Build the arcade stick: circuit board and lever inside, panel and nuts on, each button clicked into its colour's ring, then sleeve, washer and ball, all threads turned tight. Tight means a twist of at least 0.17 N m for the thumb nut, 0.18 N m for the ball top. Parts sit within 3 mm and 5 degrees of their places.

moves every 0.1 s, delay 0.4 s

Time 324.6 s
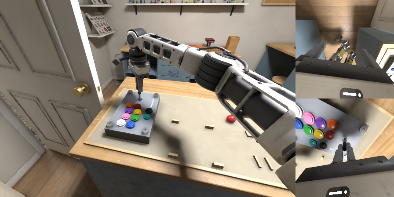C537 R489581370500600500460500592013e541535322 L395560248500600500543500590110e374536185

hold
R500501500
hold
hold
R500501500500501500510
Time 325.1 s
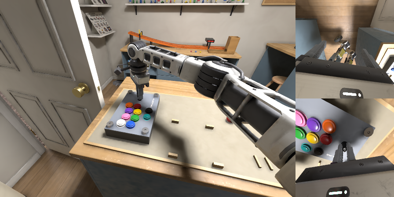C537 R489590371500600500460500592013e542540322 L395560248500600500543500590110e374536185

hold
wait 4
R500489500e501492500
R503477500500500500527e503484501
R512466499e512483501
R524463498e524485500
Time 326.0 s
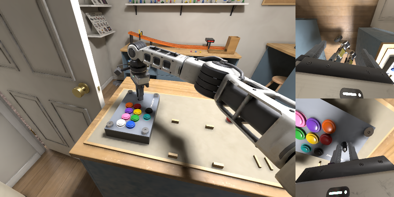C537 R489590370500600500461500592022e542541322 L395560248500600500543500590110e374536185

R538472498
R548485497
R553494497
R554499496
R553500496
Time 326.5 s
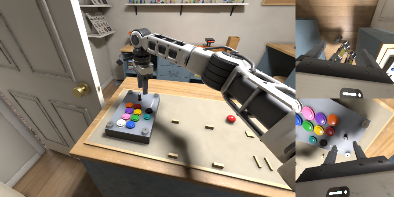C537 R494577370500600500461500592049e547534323 L395561248500600500543500590110e374536185

R553500496e542501486
R554501496e539499485
R554500496e538501482
R553500496e535501480
R553501496
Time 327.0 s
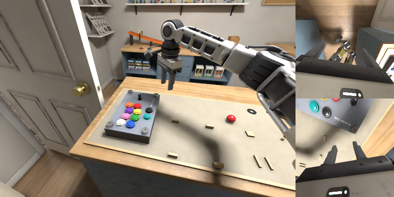C537 R522573368500600500461500592049e572534319 L395560248500600500543500590110e374536185

R553500496
R553500496
R554500497
R554500497
R553500496
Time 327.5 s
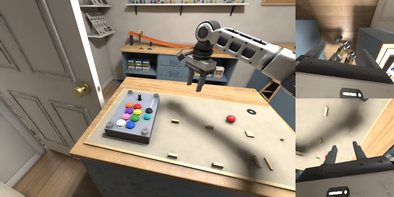C537 R551573366500600500461500592049e592535309 L395561248500600500543500590110e374536185

R553500496
R553500496
R554500496
R553501496
R552505497
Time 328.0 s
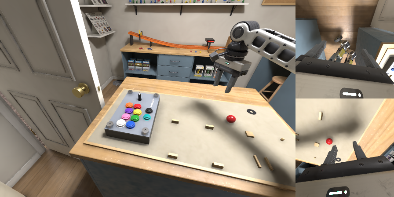C537 R580573364500600500461500592049e605536298 L395561248500600500543500590110e374536185

R549515497
R542527497
R530537498
R517541499
R507533500
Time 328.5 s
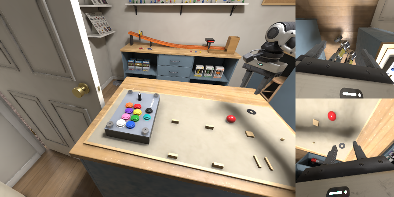C537 R607574361500600500461500592049e610535291 L395561248500600500543500590110e374536185

R502521500
R500510500
hold
hold
hold
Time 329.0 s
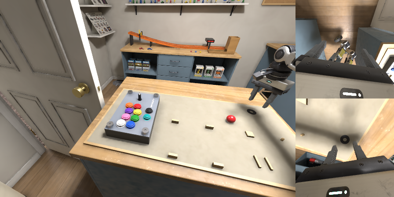C537 R624592360500600500461500592049e611539289 L395561247500600500543500590110e374536185

hold
R499508500
R499515500
R500519500e500500501
R500519500
R500514500
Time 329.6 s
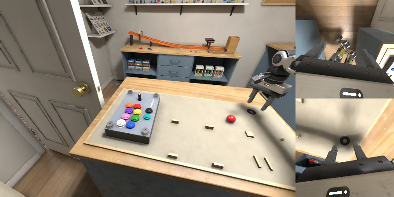C537 R624595360500600500461500592049e611539289 L395561248500600500543500590110e374536185

R500510500
hold
hold
hold
R500502500500500500496
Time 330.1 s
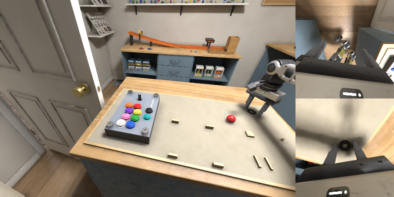C537 R623604360500600500461500592049e611540289 L395561247500600500543500590110e374536185

hold
R500502500500500500496
hold
R500502500500500500496
hold
R500502501500500500496
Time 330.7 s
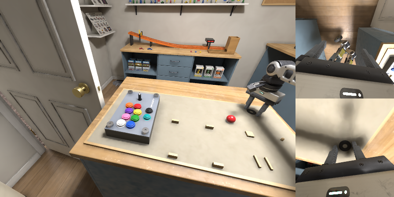C537 R624604360500600500461500592042e611540290 L395561248500600500543500590110e374536185

hold
R500502501500500500496
hold
hold
hold
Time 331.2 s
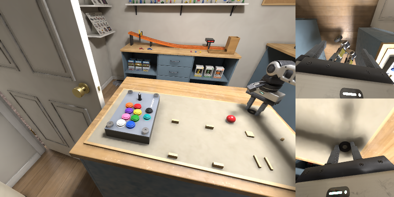C537 R624604360500600500461500592035e611540290 L395561248500600500543500590110e374536185

R500490500
R499477500
R494461500
R487452501
R475455502
R463464503
